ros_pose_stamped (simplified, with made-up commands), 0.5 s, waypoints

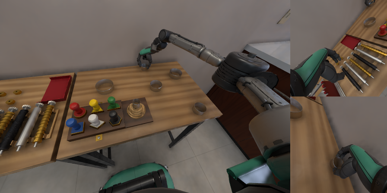R 710 -186 28, 1 0 -100, 70 71 0, 37, tips 15 22 124, 24 74 125, 6 73 125, -10 40 62, -21 40 57. L 417 474 203, 0 0 -100, -94 35 0, 42, tips 15 -18 124, 24 -76 125, 7 -75 125, -10 -41 66, -22 -39 59. Base. Camera 172 -23 395, 60 -21 -77, -26 -96 6
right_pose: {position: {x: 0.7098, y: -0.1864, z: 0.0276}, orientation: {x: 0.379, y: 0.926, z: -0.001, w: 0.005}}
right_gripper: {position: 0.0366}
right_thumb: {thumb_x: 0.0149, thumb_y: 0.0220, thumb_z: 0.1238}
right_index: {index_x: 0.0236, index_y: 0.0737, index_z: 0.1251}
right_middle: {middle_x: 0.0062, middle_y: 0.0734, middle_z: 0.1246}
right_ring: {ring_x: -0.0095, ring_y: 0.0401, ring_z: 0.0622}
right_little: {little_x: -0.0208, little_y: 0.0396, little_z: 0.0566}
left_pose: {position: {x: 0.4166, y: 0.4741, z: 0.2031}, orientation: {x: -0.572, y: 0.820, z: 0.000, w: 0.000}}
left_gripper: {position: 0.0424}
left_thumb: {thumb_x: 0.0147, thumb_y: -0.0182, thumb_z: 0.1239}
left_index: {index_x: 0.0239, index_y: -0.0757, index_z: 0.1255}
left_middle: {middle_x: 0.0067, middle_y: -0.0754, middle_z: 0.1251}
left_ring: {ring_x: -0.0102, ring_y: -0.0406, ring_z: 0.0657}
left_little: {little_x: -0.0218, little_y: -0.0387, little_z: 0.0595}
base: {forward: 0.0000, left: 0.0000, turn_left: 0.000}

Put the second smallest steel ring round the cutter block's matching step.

right_pose: {position: {x: 0.6902, y: -0.1787, z: 0.0837}, orientation: {x: 0.355, y: 0.935, z: 0.000, w: 0.005}}
right_gripper: {position: 0.0217}
right_thumb: {thumb_x: 0.0159, thumb_y: 0.0343, thumb_z: 0.1211}
right_index: {index_x: 0.0225, index_y: 0.0659, index_z: 0.1240}
right_middle: {middle_x: 0.0061, middle_y: 0.0675, middle_z: 0.1232}
right_ring: {ring_x: -0.0095, ring_y: 0.0406, ring_z: 0.0580}
right_little: {little_x: -0.0210, little_y: 0.0401, little_z: 0.0534}
left_pose: {position: {x: 0.4164, y: 0.4740, z: 0.2032}, orientation: {x: -0.572, y: 0.820, z: 0.000, w: 0.000}}
left_gripper: {position: 0.0421}
left_thumb: {thumb_x: 0.0148, thumb_y: -0.0189, thumb_z: 0.1240}
left_index: {index_x: 0.0239, index_y: -0.0754, index_z: 0.1251}
left_middle: {middle_x: 0.0067, middle_y: -0.0755, middle_z: 0.1250}
left_ring: {ring_x: -0.0103, ring_y: -0.0407, ring_z: 0.0654}
left_little: {little_x: -0.0215, little_y: -0.0386, little_z: 0.0595}
base: {forward: 0.0000, left: -0.0001, turn_left: 0.000}
